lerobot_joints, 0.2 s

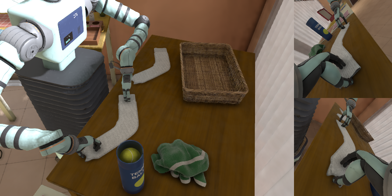R joints -13 65 8 110 114 -71 -36, 343 -396 792, 1 1 -100, 55 84 1, 40, tips 13 12 105, 17 65 105, 3 65 105. L joints 65 32 -77 112 58 -64 50, 372 -62 792, 1 -1 -100, -40 92 -2, 40, tips 13 -13 104, 18 -65 105, 3 -65 105. Torso joints 215. Base. Camera 686 -743 1514, -21 68 -70, 96 29 0
{"right_j1.pos": -13.0, "right_j2.pos": 64.8, "right_j3.pos": 8.5, "right_j4.pos": 110.3, "right_j5.pos": 113.6, "right_j6.pos": -70.8, "right_j7.pos": -35.7, "right_grip.pos": 49, "right_thumb_x.pos": 12.7, "right_thumb_y.pos": 12.5, "right_thumb_z.pos": 104.7, "right_index_x.pos": 17.5, "right_index_y.pos": 64.7, "right_index_z.pos": 105.0, "right_middle_x.pos": 3.4, "right_middle_y.pos": 64.8, "right_middle_z.pos": 104.6, "left_j1.pos": 65.0, "left_j2.pos": 31.9, "left_j3.pos": -76.7, "left_j4.pos": 112.5, "left_j5.pos": 57.5, "left_j6.pos": -64.1, "left_j7.pos": 50.3, "left_grip.pos": 49, "left_thumb_x.pos": 12.7, "left_thumb_y.pos": -12.9, "left_thumb_z.pos": 104.5, "left_index_x.pos": 17.7, "left_index_y.pos": -65.2, "left_index_z.pos": 105.1, "left_middle_x.pos": 3.5, "left_middle_y.pos": -65.4, "left_middle_z.pos": 104.7, "t1.pos": 214.7, "forward.pos": 0.0, "left.pos": 0.0, "turn_left.pos": 0.0}

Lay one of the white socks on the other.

{"right_j1.pos": -12.3, "right_j2.pos": 64.7, "right_j3.pos": 7.5, "right_j4.pos": 109.8, "right_j5.pos": 112.9, "right_j6.pos": -70.9, "right_j7.pos": -35.5, "right_grip.pos": 37, "right_thumb_x.pos": 12.7, "right_thumb_y.pos": 18.0, "right_thumb_z.pos": 104.6, "right_index_x.pos": 17.5, "right_index_y.pos": 60.1, "right_index_z.pos": 105.6, "right_middle_x.pos": 3.4, "right_middle_y.pos": 61.4, "right_middle_z.pos": 105.5, "left_j1.pos": 65.1, "left_j2.pos": 31.4, "left_j3.pos": -77.0, "left_j4.pos": 111.6, "left_j5.pos": 57.9, "left_j6.pos": -64.2, "left_j7.pos": 50.1, "left_grip.pos": 38, "left_thumb_x.pos": 12.7, "left_thumb_y.pos": -17.4, "left_thumb_z.pos": 104.5, "left_index_x.pos": 17.7, "left_index_y.pos": -60.2, "left_index_z.pos": 105.1, "left_middle_x.pos": 3.5, "left_middle_y.pos": -61.9, "left_middle_z.pos": 105.7, "t1.pos": 213.8, "forward.pos": 0.0, "left.pos": 0.0, "turn_left.pos": 0.0}
